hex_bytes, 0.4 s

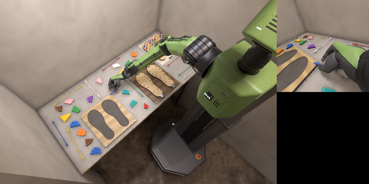R -173 1072 622, -26 74 -62, -92 2 40, 6, tips 15 32 124, 16 62 125, 6 43 74, -10 40 66. Base. Camera 1105, 1 87 49, 100 -1 0

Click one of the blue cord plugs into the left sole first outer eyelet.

7FC8068837DB7D87DBF607F68028047FD8008038008007FD8007FB805800800800
